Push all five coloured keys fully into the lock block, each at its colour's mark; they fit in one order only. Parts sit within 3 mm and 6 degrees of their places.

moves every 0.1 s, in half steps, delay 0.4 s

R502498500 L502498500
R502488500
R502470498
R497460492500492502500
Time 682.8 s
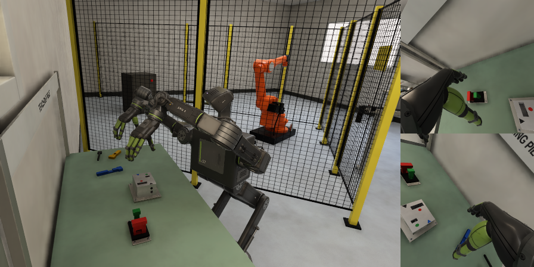C520 R417607534501600500433501426096t515488623i521606624m504606625r487607622l472604602e433597617 L446599467499600500567500574096t515512623i521394624m504394625r487393622l472396602e526569444

R489462487500482502500
R483478481500476500500
R478500480500472500500
R481510483500476502500
R487508489500482502500
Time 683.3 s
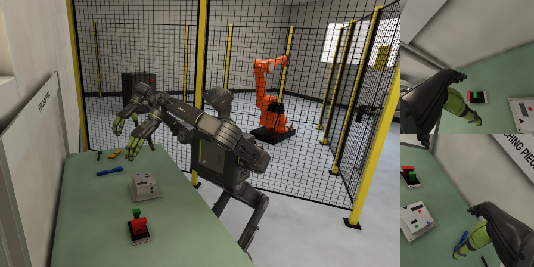C520 R417602533501600500434500425096t515488623i521606624m504606625r487607622l472604602e435592617 L446599467499600500567500574096t515512623i521394624m504394625r487393622l472396602e526569444

R495504492500490500500
hold
hold
hold
hold
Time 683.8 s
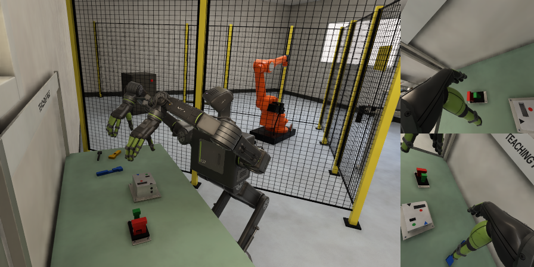C520 R411601529500600500453500412096t515488623i521606624m504606625r487607622l472604602e434590615 L446599467500600500567500574096t515512623i521394624m504394625r487393622l472396602e526569444

hold
R504496500
R506494500
hold
hold
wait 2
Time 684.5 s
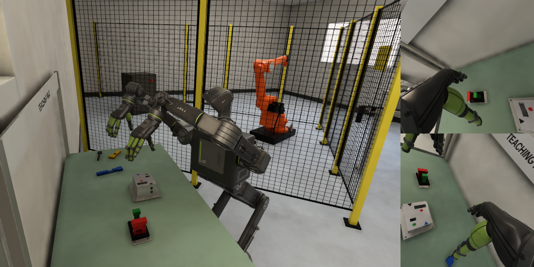C520 R411601529500600500454500411096t515488623i521606624m504606625r487607622l472604602e434590615 L446599467500600500567500574096t515512623i521394624m504394625r487393622l472396602e526569444

R500498502
R500498504498502500500
R499500508
R497500512498504500500e503512508
R495498514498506498500e505510510
R495500516498506498500e505514512
R493502519498506498500e503520512
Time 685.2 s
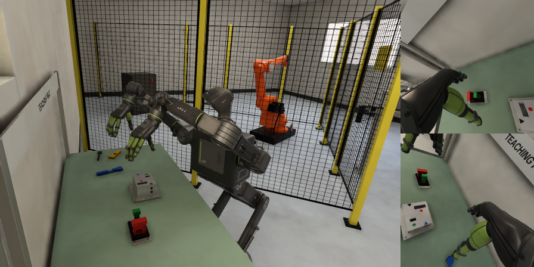C520 R411601529500600499453500412096t515488623i521606624m504606625r487607622l472604602e434590615 L446599467499600500567500574096t515512623i521394624m504394625r487393622l472396602e526569444

R493502519498506498500e503520512
R494502521496506496500e505522514
R495504518496504496500e501528510
R495506516496504496500e499530508
R495508514496504496500e498528506
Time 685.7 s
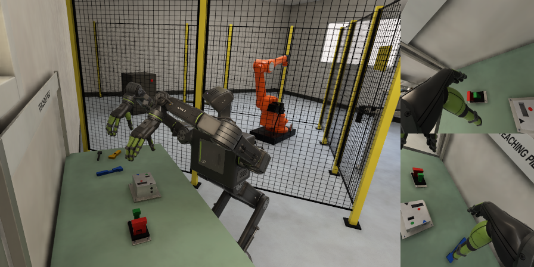C520 R409602534502600497448498414096t515488623i521606624m504606625r487607622l472604602e434594617 L446599467499600500567500574096t515512623i521394624m504394625r487393622l472396602e526569444

R497508512498504494500e494530502
R499508508498502494500e492530499
R498508504496500496500e492530499
R500508500498500496500e490530495
R502506496498500496500e485524491
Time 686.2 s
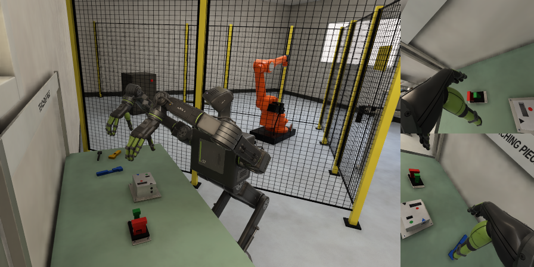C520 R407604539506600492445497417096t515488623i521606624m504606625r487607622l472604602e435601620 L446599467499600500567500574096t515512623i521394624m504394625r487393622l472396602e526569444

R503504492498498498500e483520487
R505500488500496500500
R507500485500494500500e485512483
R507498483500494500500e487508485
R509496481502494500500e485502481 Le498498502
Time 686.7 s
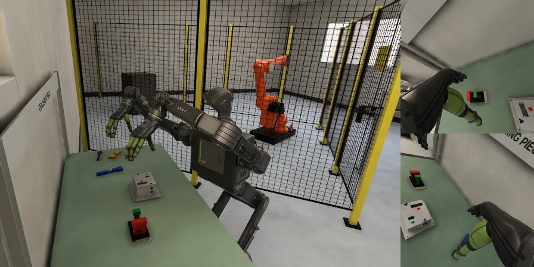C520 R407607539510599489444497417096t515488623i521606624m504606625r487607622l472604602e432609619 L446599467499600500567500574096t515512623i521394624m504394625r487393622l472396602e526569444

R509492481504496502500e486498479
R509488481504496504500e484494479 Le498498504
R511488481504494506500e491492481
R511488483504496506500e491492483
R511488485504496506500e491492485
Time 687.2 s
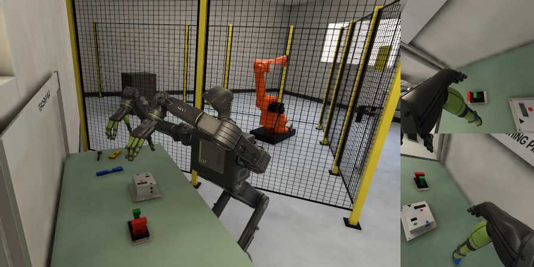C520 R408607535511599491448497414096t515488623i521606624m504606625r487607622l472604602e427612613 L446599467500600500567500574096t515512623i521394624m504394625r487393622l472396602e526569444

R509488487504496506500e493490486 L504498500
R509486489504498506500e495486490
R507486491504498506500e498486494
R507488491504498506500e498488494
R508490493502498506500
